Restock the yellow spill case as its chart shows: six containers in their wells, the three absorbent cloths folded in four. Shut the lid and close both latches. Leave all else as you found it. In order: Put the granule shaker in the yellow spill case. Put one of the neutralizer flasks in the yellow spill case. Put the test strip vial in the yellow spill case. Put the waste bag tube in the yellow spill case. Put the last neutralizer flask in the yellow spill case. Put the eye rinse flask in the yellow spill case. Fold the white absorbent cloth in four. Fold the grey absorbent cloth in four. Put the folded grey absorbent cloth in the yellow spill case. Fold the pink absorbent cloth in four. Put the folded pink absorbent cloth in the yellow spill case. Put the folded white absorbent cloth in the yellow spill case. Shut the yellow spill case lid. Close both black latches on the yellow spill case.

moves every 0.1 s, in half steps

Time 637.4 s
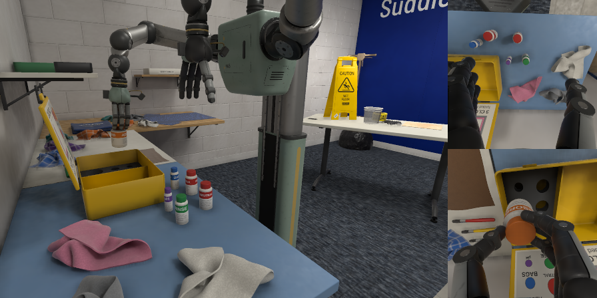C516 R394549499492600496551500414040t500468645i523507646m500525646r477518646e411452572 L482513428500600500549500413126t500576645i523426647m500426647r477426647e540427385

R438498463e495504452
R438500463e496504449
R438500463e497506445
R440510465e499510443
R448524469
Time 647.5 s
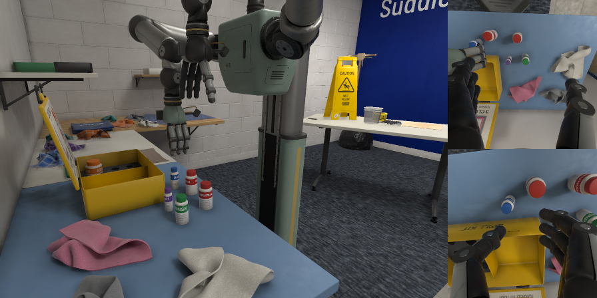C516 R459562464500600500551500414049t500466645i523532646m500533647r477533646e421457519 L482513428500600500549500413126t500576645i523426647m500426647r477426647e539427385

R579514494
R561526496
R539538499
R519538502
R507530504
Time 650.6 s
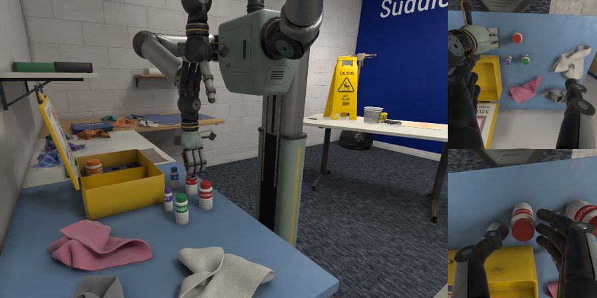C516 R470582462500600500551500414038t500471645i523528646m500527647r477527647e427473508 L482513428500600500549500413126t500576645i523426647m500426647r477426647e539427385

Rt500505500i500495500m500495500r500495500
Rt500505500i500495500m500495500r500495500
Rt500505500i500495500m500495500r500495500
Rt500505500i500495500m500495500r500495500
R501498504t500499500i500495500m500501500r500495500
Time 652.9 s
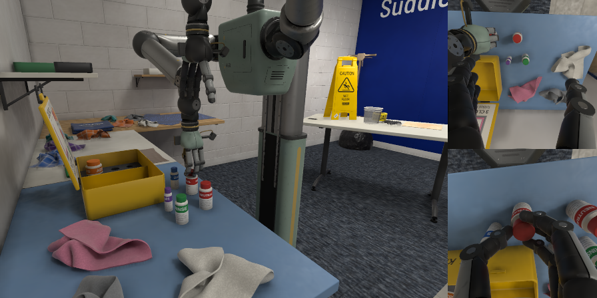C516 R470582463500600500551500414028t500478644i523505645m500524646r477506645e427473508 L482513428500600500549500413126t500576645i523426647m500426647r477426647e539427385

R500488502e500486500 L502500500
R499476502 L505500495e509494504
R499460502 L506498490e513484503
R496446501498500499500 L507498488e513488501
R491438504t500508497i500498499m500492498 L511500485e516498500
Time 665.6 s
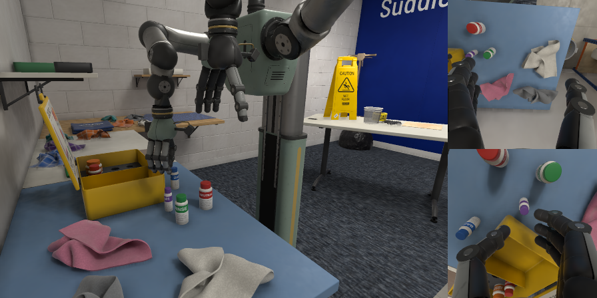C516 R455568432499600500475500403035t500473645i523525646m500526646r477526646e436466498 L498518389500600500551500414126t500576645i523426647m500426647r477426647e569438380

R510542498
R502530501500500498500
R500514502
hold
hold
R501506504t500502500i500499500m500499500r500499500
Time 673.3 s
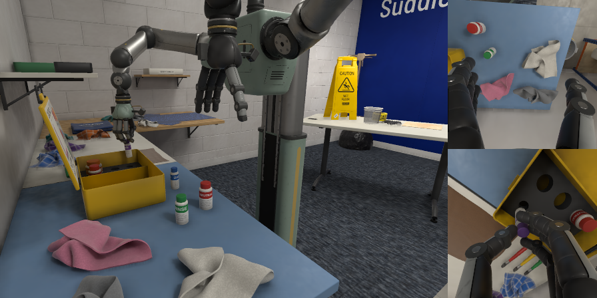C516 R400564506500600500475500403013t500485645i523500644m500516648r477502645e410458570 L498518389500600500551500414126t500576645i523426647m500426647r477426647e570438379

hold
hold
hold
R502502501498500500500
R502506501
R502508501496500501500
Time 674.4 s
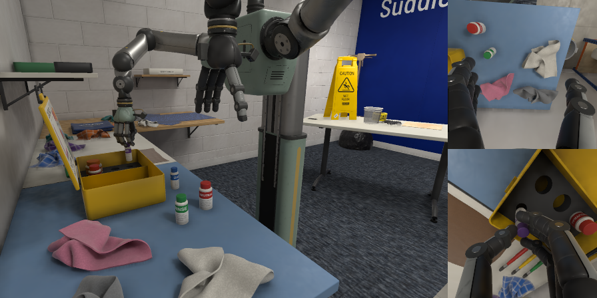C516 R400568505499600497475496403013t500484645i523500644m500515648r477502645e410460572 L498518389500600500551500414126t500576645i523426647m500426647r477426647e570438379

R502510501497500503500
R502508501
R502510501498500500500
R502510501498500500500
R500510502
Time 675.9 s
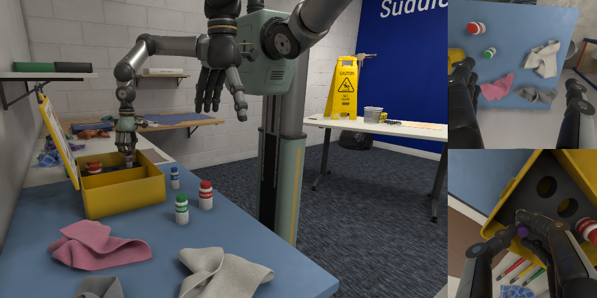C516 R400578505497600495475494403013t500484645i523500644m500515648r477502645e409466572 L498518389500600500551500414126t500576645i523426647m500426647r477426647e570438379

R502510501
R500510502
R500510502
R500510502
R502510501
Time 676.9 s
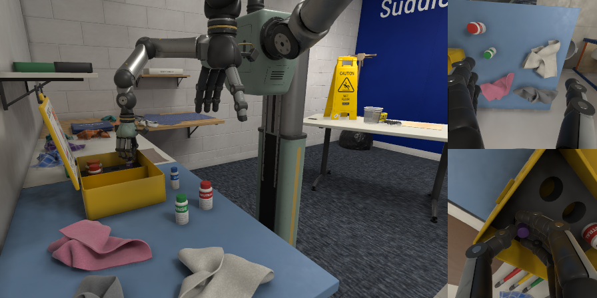C516 R400583505497600494475494403013t500485645i523500644m500515648r477502645e409470570 L498518389500600500551500414126t500576645i523426647m500426647r477426647e570438379

R501498504
R501498504
hold
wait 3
Rt500504499m500492497
Rt500501500m500499500
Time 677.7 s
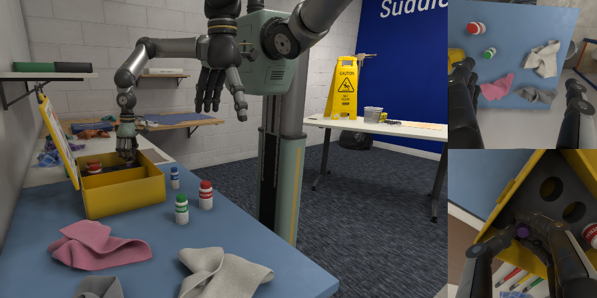C516 R401583505497600495475494403014t500484645i523500644m500515648r477502645e409470570 L498518389500600500551500414126t500576645i523426647m500426647r477426647e570438379

Rt500499500m500501500r500501500
Ri500501500
Rt500499500i500502500m500500499r500502500
Rt500498500i500503500m500501500r500502500
Rt500495499i500505500m500504499r500505500
Rt500492499i500513501m500506499r500513501
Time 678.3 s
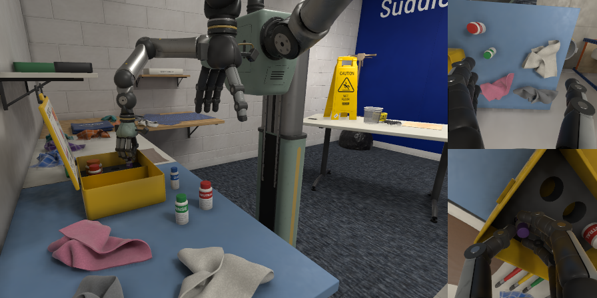C516 R400583505497600495475494403019t500482645i523503644m500519648r477505645e409470570 L498518389500600500551500414126t500576645i523426647m500426647r477426647e570438379

Rt500494500i500515502m500504499r500514502
Rt500498500i500513502m500501500
Rt500501500m500498500r500506501
hold
hold
hold
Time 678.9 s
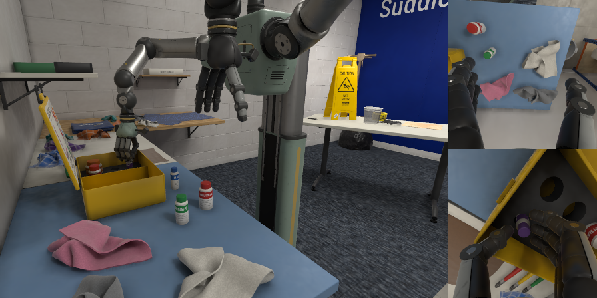C516 R401583505497600495475494403025t500477645i523519646m500520647r477519647e409470570 L498518389500600500551500414126t500576645i523426647m500426647r477426647e570438379

R502486501
R502472501
R500454500i500501500
R502442500
R511438495500494500500
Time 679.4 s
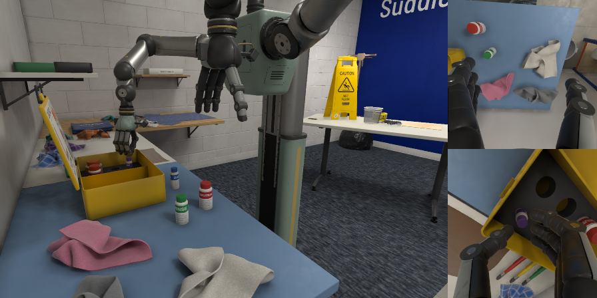C516 R401575505497600494475494403025t500478645i523520646m500520647r477520647e410465573 L498518389500600500551500414126t500576645i523426647m500426647r477426647e570438379

R522444489502486500500
R533462482502474500500e501470477
R542480476502466500500e499478469
R545490473504462499500
R548492470504460501500
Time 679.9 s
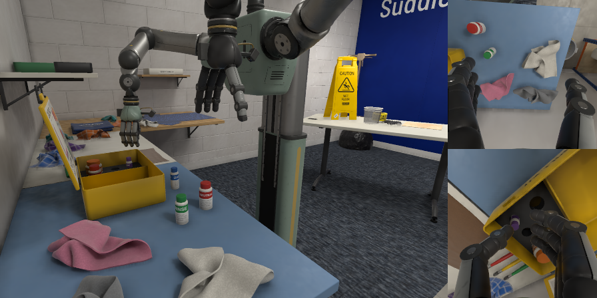C516 R409566499499600496500496400025t500478645i523520646m500520647r477520647e410459568 L498518389500600500551500414126t500576645i523426647m500426647r477426647e570438380

R551492472502460501500
R549490472502462500500
R549492472504462499500
R549494472504462499500
R549494472502462500500
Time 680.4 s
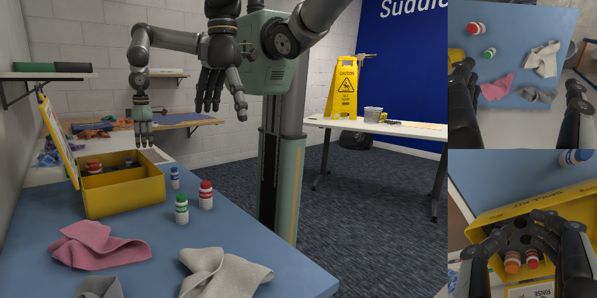C516 R422564491500600499536499407025t500478645i523520646m500520647r477520647e410457556 L498518389500600500551500414126t500576645i523426647m500426647r477426647e570438379

R547494475502462500500e509488449
R548496476502460500500
R546498477500462500500
R546500477498462500500
R544502477498462500500
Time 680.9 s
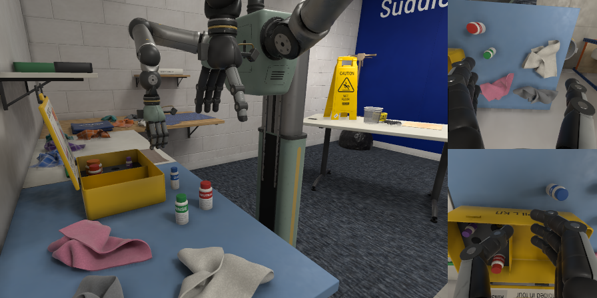C516 R435563483500600499567500426025t500478645i523520646m500520647r477520647e412455544 L498518389500600500551500414126t500576645i523426647m500426647r477426647e570438380

R542504478500462500500
R543504480500462500500
R546504479500460500500e516494453
R546502479500460500500
R541502480500462500500
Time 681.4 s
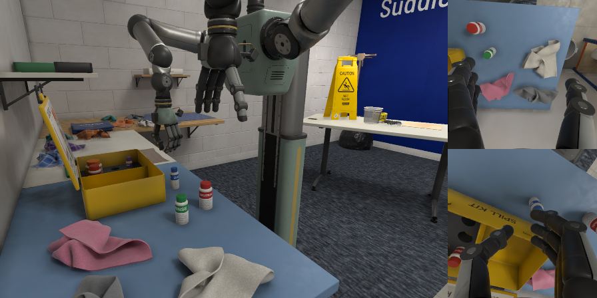C516 R447565477500600500590500456025t500478645i523520646m500520647r477520647e416454532 L498518389500600500551500414126t500576645i523426647m500426647r477426647e570438380

R535506482500464500500
R528518487498474500500
R522530491498484500500
R514534497
R506528499
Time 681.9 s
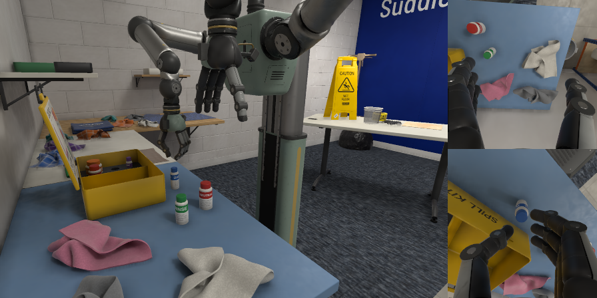C516 R454571473500600500597500475025t500478645i523520646m500520647r477520647e418458524 L498518389500600500551500414126t500576645i523426647m500426647r477426647e570438380

R500516502
hold
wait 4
R501498504
hold
hold
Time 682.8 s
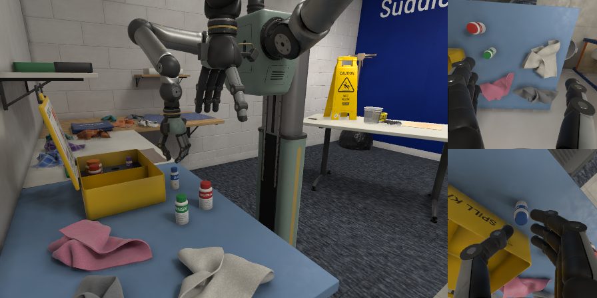C516 R454573473500600499597500475025t500478645i523520646m500520647r477520647e418460523 L498518389500600500551500414126t500576645i523426647m500426647r477426647e570438380

R499504502500500498500t500498500i500502500m500502500r500503500
R499510502499500496500t500495500i500505500m500505500r500506500
R497514503498500492500i500505500m500505500
R497518503498500492500
R499522502499500494500
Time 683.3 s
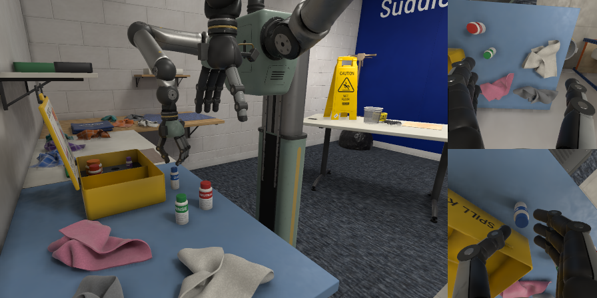C516 R453576473504600499597495475034t500474645i523525646m500525647r477525647e417462526 L498518389500600500551500414126t500576645i523426647m500426647r477426647e570438380

R500522502
R500522502
R500520502
R500516502e504506491
R500512502
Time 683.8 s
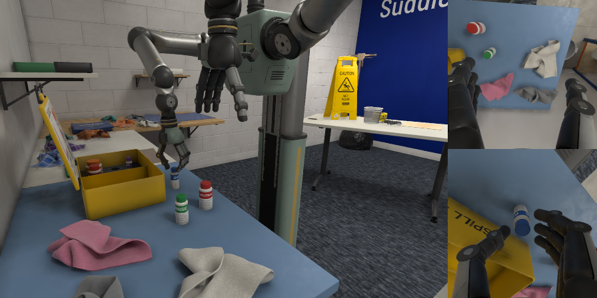C516 R453582473506600499597494475035t500473645i523525646m500525647r477525647e417466525 L498518389500600500551500414126t500576645i523426647m500426647r477426647e570438379

hold
hold
hold
Rt500503500i500497500m500496500r500496500
Rt500505500i500495500m500495500r500495500
Rm500495500r500495500
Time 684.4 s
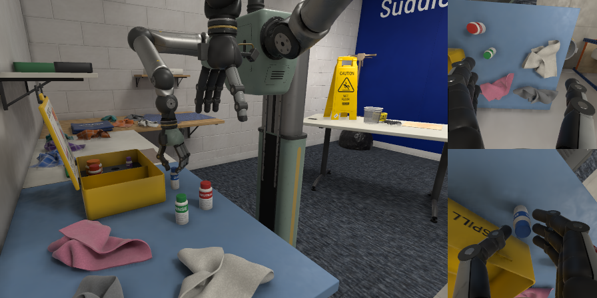C516 R453583473506600499597494475028t500476645i523522646m500522647r477522647e417467525 L498518389500600500551500414126t500576645i523426647m500426647r477426647e570438379

Rt500505500i500495500m500494500r500495500
Rt500505500i500495500m500495500r500495500
Rt500505500i500495500m500494500r500495500
Rt500500501i500495500m500499500r500495500
Rt500499500i500495500r500495500
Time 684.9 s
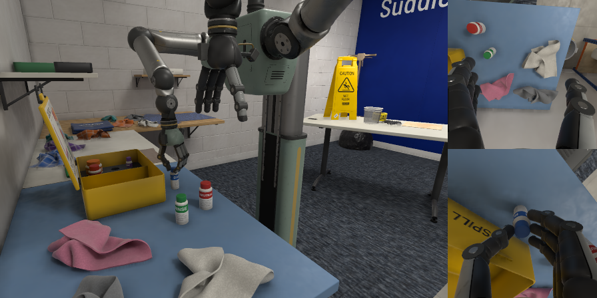C516 R453583473506600498597494475021t500479645i523515646m500518647r477515647e417467525 L498518389500600500551500414126t500576645i523426647m500426647r477426647e570438379

Ri500495500r500495500
Ri500495500r500495500
Ri500495500r500495500
Ri500495500r500495500
Ri500495500r500495500
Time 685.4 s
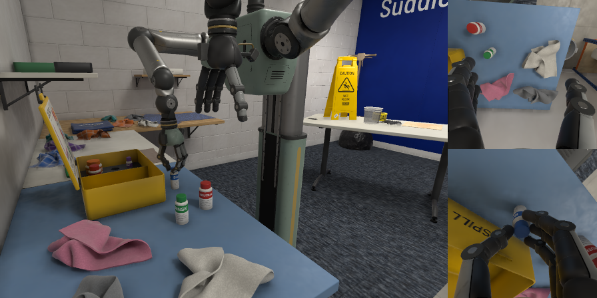C516 R453583473506600499597494475022t500478645i523508647m500518647r477508647e417467525 L498518389500600500551500414126t500576645i523426647m500426647r477426647e570438379

Rt500501500i500500499m500498500r500499500
Rt500505499i500499499m500496499r500499499
Rt500509497i500498499m500494498r500498498
Rt500510497i500497499m500494498r500497498
Rm500493498
Ri500498499m500491497r500498499
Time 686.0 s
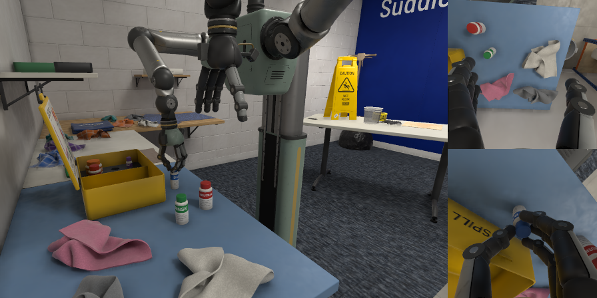C516 R453583473506600499597494475019t500482644i523505645m500519647r477504645e417467525 L498518389500600500551500414126t500576645i523426647m500426647r477426647e570438379

Rm500490497r500498500
Ri500498500
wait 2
R501488504
R501474504
R500458502t500507498m500489497r500499500
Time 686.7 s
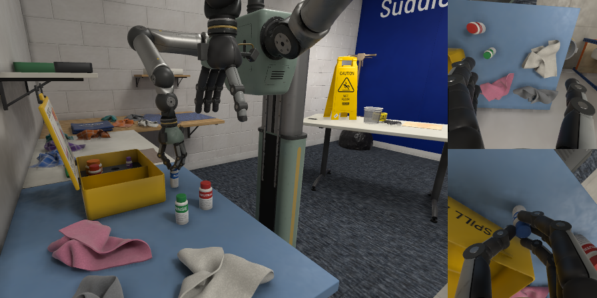C516 R453580473506600498597494475019t500482644i523502645m500519648r477502645e417465525 L498518389500600500551500414126t500576645i523426647m500426647r477426647e570438379

R500444502
R497434503
R495426503
R486424509
R475428514i500499500m500488496e503444530
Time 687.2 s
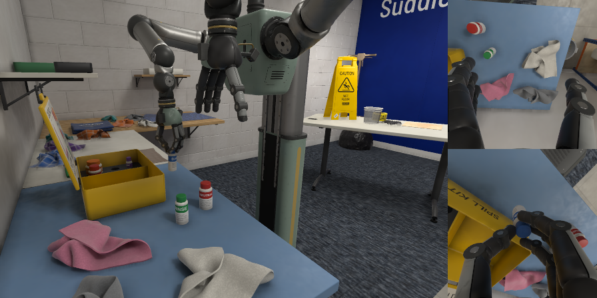C516 R451562473505600498597494475019t500482645i523502645m500519648r477501645e416453531 L498518389500600500551500414126t500576645i523426647m500426647r477426647e570438379

R463436517e500450537
R453446519
R440460524
R433476528
R431488529
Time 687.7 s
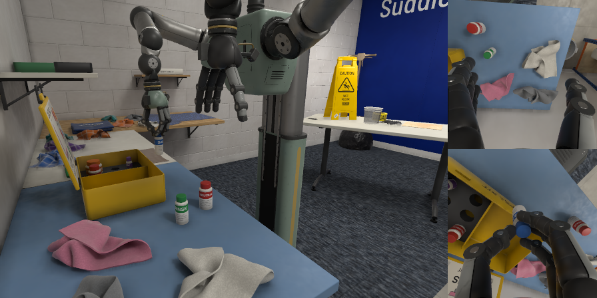C516 R437550479506600498597494475018t500482645i523502645m500519648r477501645e415444544 L498518389500600500551500414126t500576645i523426647m500426647r477426647e570438379

R429496529500498502500
R429500529
R429500529
R429500529e498498527
R429500529
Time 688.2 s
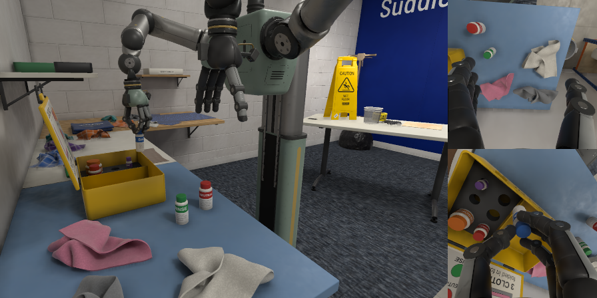C516 R417550486505600499597494476018t500482645i523502645m500518648r477501645e413444554 L498518389500600500551500414126t500576645i523426647m500426647r477426647e570438379

R429500529
R429500529
R429500529
R431502529
R433514528e492526508
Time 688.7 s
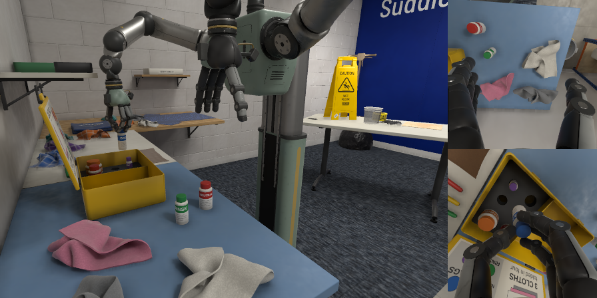C516 R398550494506600499597494476018t500482645i523502645m500518648r477501645e413445559 L498518389500600500551500414126t500576645i523426647m500426647r477426647e570438380

R440528526e490534502
R462542521
R481548515
R492540508
R497528505
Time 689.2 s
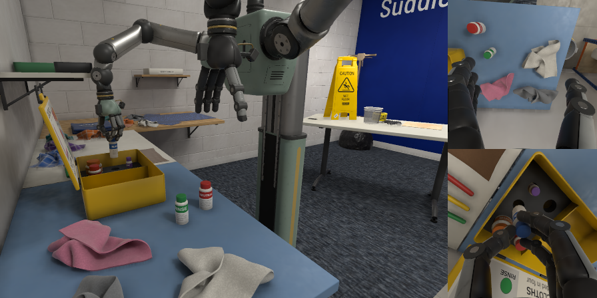C516 R388561498506600499597494476018t500482645i523502645m500518648r477501645e410453560 L498518389500600500551500414126t500576645i523426647m500426647r477426647e570438379

R499514504
hold
R500498502m500487496r500499500
hold
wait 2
R500500502
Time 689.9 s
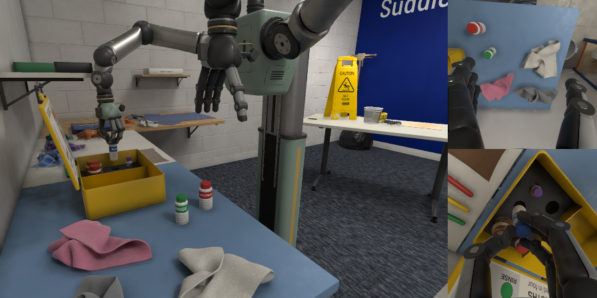C516 R388563498505600499597495476018t500482645i523502645m500518648r477500645e410455559 L498518389500600500551500414126t500576645i523426647m500426647r477426647e570438379

R500506502498502499500
R500510502
R500510502
R502510501500500498500
R502510501
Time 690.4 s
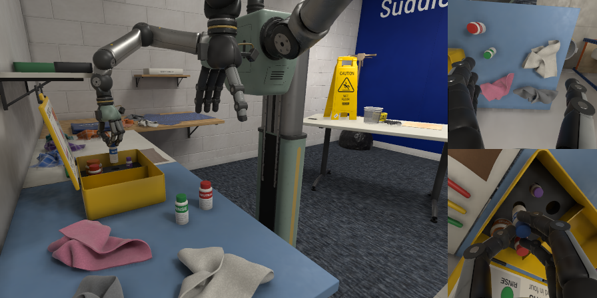C516 R388566498507600498597493475018t500482645i523502645m500518648r477500645e410456559 L498518389500600500551500414126t500576645i523426647m500426647r477426647e570438379

R500510502
R499510502498500499500
R500510502
R500510502
R502510501
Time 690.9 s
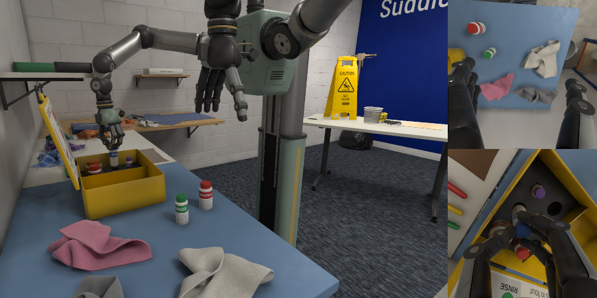C516 R387569498508600497596492475018t500482645i523502645m500518648r477500645e410459559 L498518389500600500551500414126t500576645i523426647m500426647r477426647e570438379

R501510504e498518499
R500510502e498520499
R500510502e498516500
R502510501e499512494
R502508501e499512494
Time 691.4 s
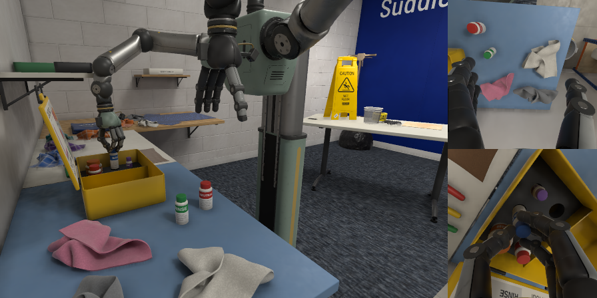C516 R387572498508600497596492475018t500482645i523502645m500518648r477500645e409462559 L498518389500600500551500414126t500576645i523426647m500426647r477426647e570438380

R502508501e499508496
R501510504t500507498m500487495
R500510502
R502510501
R502510501
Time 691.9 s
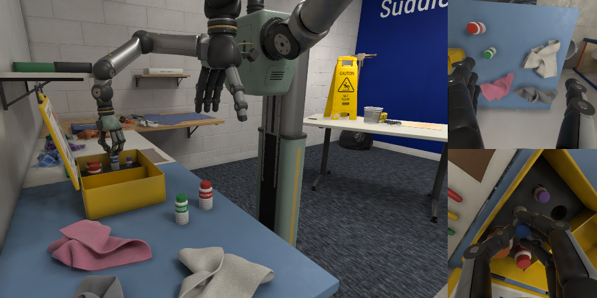C516 R387575498508600497597492475018t500482645i523502645m500518647r477500645e409464559 L498518389500600500551500414126t500576645i523426647m500426647r477426647e570438380

R500510502
R500510502
R500510502
R502510501
R503510503
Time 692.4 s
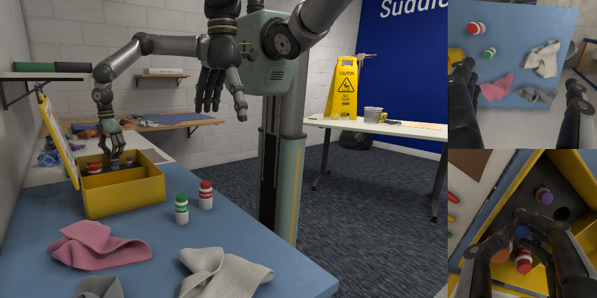C516 R387579498508600497597492475018t500482645i523502645m500518647r477500645e409466558 L498518389500600500551500414126t500576645i523426647m500426647r477426647e570438380

R503510503
R500510502
R500510502
R500510502
R502510501
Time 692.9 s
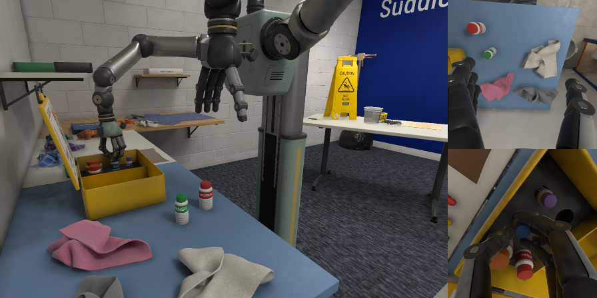C516 R387582498508600497596492475018t500482645i523502645m500518647r477500645e409468557 L498518389500600500551500414126t500576645i523426647m500426647r477426647e570438380

R502506501
R501498504
hold
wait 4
Rt500506499m500490497
Rt500502500m500497499
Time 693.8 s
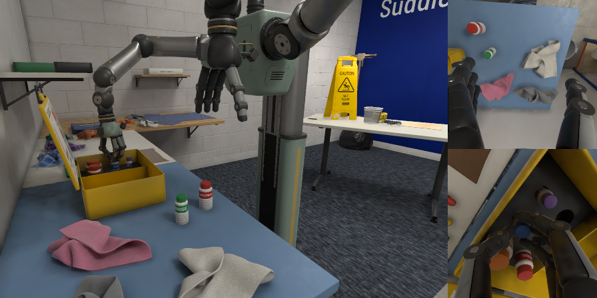C516 R387582498507600497597492475019t500481645i523502645m500518648r477500645e409469557 L498518389500600500551500414126t500576645i523426647m500426647r477426647e570438380

Rt500499500m500501500
Ri500501500r500501500
Ri500502500r500502500
Rt500499500m500501500
Rt500497499i500504500m500503499r500504500
Rt500492499i500510501m500506499r500510501
Ri500516501m500506499r500516501
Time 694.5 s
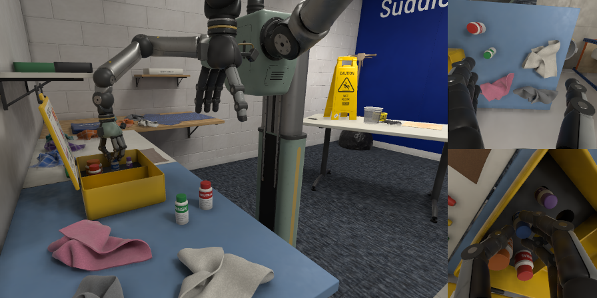C516 R387582498508600497597492475027t500478645i523506645m500522647r477505645e409469557 L498518389500600500551500414126t500576645i523426647m500426647r477426647e570438380

Rt500495500i500515501m500503500r500517501
Rt500499500i500511501m500499500r500512501
Rt500501500
Rt500502501m500498500
Rt500502500
Rt500502500m500499500
hold
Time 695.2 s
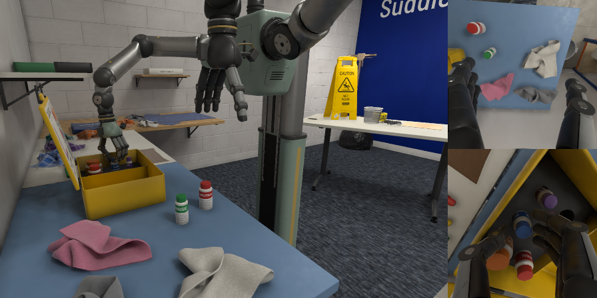C516 R387582498508600497597492475030t500475645i523522646m500523647r477522646e409469557 L498518389500600500551500414126t500576645i523426647m500426647r477426647e570438380

hold
R502486501t500497500i500504500m500504500r500505500
R502470501t500493500i500508500m500507500r500508500
R500452502t500491500i500509500m500509500r500509500
R505440503m500506500
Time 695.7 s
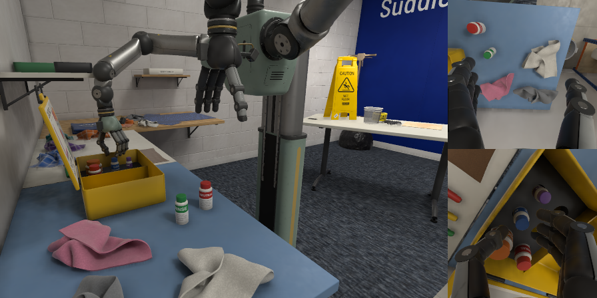C516 R387574498507600497597492475043t500469645i523530647m500530647r477530646e409465559 L498518389500600500551500414126t500576645i523426647m500426647r477426647e570438380

R516434500500504500500
R533438500500508500500
R553458500502518500500
R571480498502528501500
R583490495502532501500e501498504
